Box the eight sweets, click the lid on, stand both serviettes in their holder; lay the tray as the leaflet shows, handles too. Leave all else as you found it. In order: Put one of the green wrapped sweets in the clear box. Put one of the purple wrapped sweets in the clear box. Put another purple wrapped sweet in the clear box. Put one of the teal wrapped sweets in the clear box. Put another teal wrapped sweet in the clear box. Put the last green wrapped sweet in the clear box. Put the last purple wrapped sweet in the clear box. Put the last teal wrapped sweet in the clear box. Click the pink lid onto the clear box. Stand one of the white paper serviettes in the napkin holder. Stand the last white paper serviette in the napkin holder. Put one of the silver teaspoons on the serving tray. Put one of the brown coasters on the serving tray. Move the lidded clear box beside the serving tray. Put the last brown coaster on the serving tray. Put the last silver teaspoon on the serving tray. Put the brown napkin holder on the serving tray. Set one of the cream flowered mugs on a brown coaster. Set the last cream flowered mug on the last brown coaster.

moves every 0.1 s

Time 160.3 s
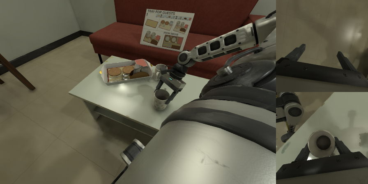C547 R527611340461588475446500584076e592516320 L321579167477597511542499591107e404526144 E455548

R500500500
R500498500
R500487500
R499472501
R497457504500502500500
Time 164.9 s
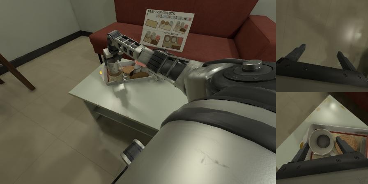C547 R454604414474588539584500555090e519561342 L321579167477597511542499591107e404526144 E455548

R533463481500513500500e543502506
R548468480500522500503e548501504
R559478481500530500500
R565487484499535500503
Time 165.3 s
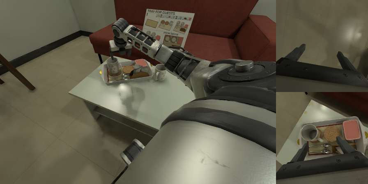C547 R473590406487588546596500527093e539562343 L321579167477597511542499591107e404526144 E455548

R568493486499537500500
R570495486500538500500
R570496486500539500500
R569498485499539500505
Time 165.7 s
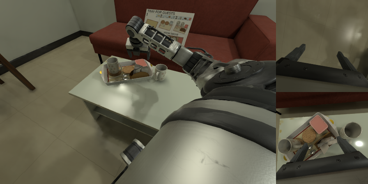C547 R503588399513588546596501471096e556562340 L321579167477597512542499591107e404526144 E455548

R569503484499539499500e534490491
R558511486499533499500e531487491
R539519491500523500500e522493492
R522519495500513500500
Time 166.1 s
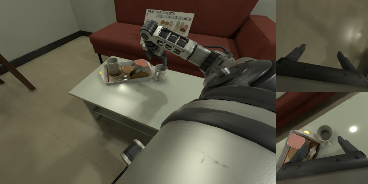C547 R527592394532588535572501431101e569558336 L321579167477597511542499591107e404526144 E455548

R509510498
hold
hold
R506515506
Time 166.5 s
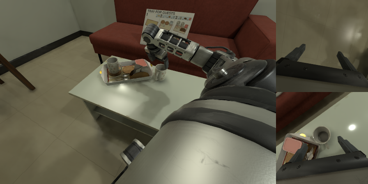C547 R530594393534588533569500428101e570558336 L321579167477597511542499591107e404526144 E455548

R511531512499501500500
R513535513
R511530511
R509521507
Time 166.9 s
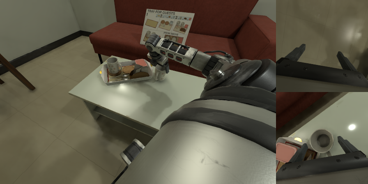C547 R535608398534588532568500427101e570561334 L321579167477597511542499591107e404526144 E455548

R505512504500500500466
hold
hold
hold
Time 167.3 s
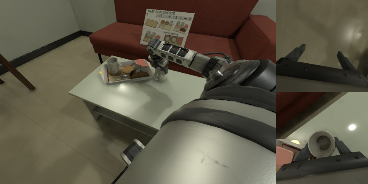C547 R536611399534588531568499427077e570562334 L321579167477597511542499591107e404526144 E455548

R500497500
R500486500
R499470501
R498455501500499500500
